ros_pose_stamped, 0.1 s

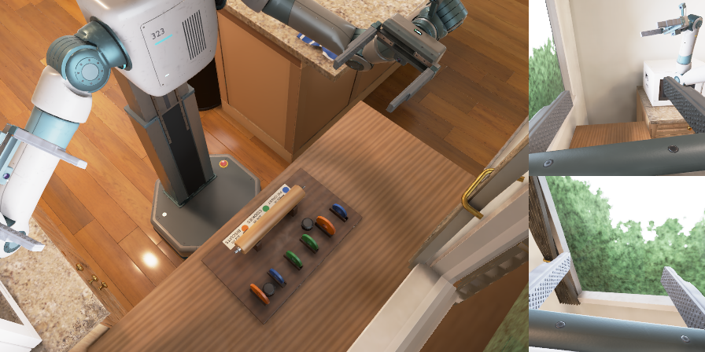R 417 -464 699, 94 33 -7, 30 -90 -32, 128. L 601 95 658, -4 -100 -7, -99 4 9, 128. Base. Camera 834 -430 1248, -34 35 -87, 72 69 -1
right_pose: {position: {x: 0.4174, y: -0.4642, z: 0.6985}, orientation: {x: -0.731, y: -0.007, z: -0.645, w: 0.222}}
right_gripper: {position: 0.1280}
left_pose: {position: {x: 0.6008, y: 0.0955, z: 0.6583}, orientation: {x: 0.532, y: -0.504, z: 0.447, w: 0.513}}
left_gripper: {position: 0.1280}
base: {forward: 0.0000, left: 0.0000, turn_left: 0.000}

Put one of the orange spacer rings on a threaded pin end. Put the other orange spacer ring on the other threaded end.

right_pose: {position: {x: 0.4171, y: -0.4616, z: 0.6996}, orientation: {x: -0.732, y: -0.008, z: -0.645, w: 0.221}}
left_pose: {position: {x: 0.6006, y: 0.0982, z: 0.6584}, orientation: {x: 0.531, y: -0.504, z: 0.448, w: 0.514}}
base: {forward: -0.0028, left: -0.0199, turn_left: -0.006}
